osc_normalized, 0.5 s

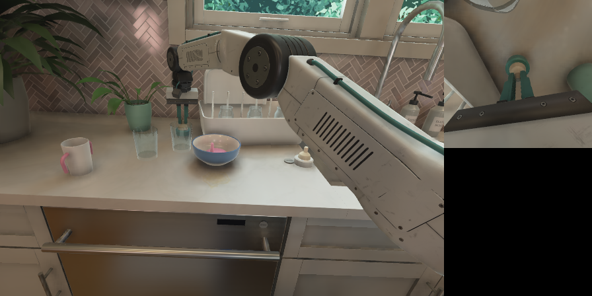R 1002 339 61, 12 1 -99, -6 100 0, 12. Camera 159 299 328, 90 -13 -41, -12 -99 5

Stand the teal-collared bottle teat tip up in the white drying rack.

[0.004, -0.047, 0.612, 0.003, -0.088, 0.000, 0.82]
